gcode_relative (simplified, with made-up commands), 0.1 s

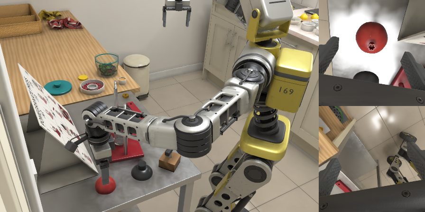R 489 -330 291, 0 0 -100, -84 -55 0, 103. L 402 492 87, 0 0 -100, 74 -68 0, 97. Base. Camera -24 1071 803, 32 -77 -56, -91 -41 4

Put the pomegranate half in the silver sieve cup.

T2 G91 G1 X-1.6 Y-2.4 Z-4.8 A0.0 B0.0 C0.0 S57.1
